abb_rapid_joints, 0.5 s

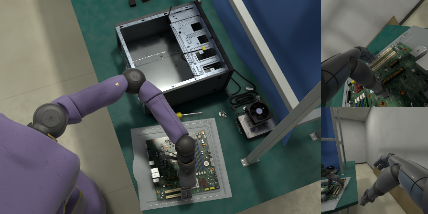R joints 51 43 -28 144 -137 64 -104, 470 -92 259, 21 76 -61, 92 6 39, 83, tips 17 -11 104, 26 92 107, 7 92 107. L joints 85 63 -85 93 99 -47 -31, 572 314 28, 0 1 -100, -60 80 1, 83, tips 17 11 104, 26 -92 107, 7 -92 107. Torso joints 210. Camera 563 15 1400, -13 37 -92, 91 42 3
T_ROB_R: MoveAbsJ [50.6,42.7,-27.8,144.2,-137.2,64.3,-104.2], vmax, fine, tool0;
T_ROB_R: g_MoveTo 82.6;
T_ROB_R: Set_thumb [16.7,-10.8,104.2];
T_ROB_R: Set_index [26.3,91.8,106.6];
T_ROB_R: Set_middle [7.2,91.8,106.6];
T_ROB_L: MoveAbsJ [84.8,63.0,-84.5,93.2,99.0,-46.7,-31.3], vmax, fine, tool0;
T_ROB_L: g_MoveTo 82.6;
T_ROB_L: Set_thumb [16.8,10.8,104.2];
T_ROB_L: Set_index [26.3,-91.8,106.6];
T_ROB_L: Set_middle [7.2,-91.8,106.6];
Set_torso [210.1];

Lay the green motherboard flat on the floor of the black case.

T_ROB_L: MoveAbsJ [83.4,62.5,-84.7,92.4,98.9,-45.3,-32.2], vmax, fine, tool0;
T_ROB_L: Set_index [26.3,-91.7,106.6];
T_ROB_L: Set_middle [7.2,-91.7,106.6];
